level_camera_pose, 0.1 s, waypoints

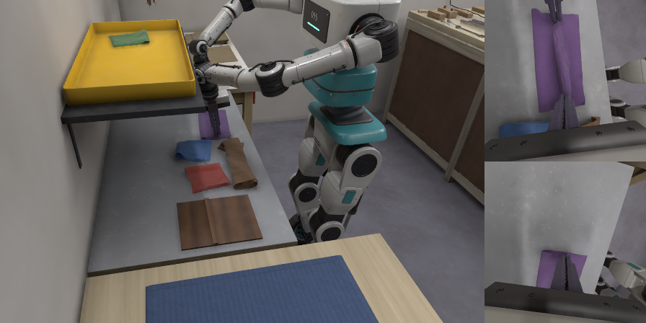R -123 735 1491, 18 98 -10, 97 -16 20, 2. L -88 734 1288, 12 98 17, 97 -15 21, 2. Base. Camera 756, 1 56 83, 100 -1 0
R469684623518598490597484520002 L478683572512598517597485521002 B500500500

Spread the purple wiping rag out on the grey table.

R471684623517598490597485520000 L480684572512598517597485521000
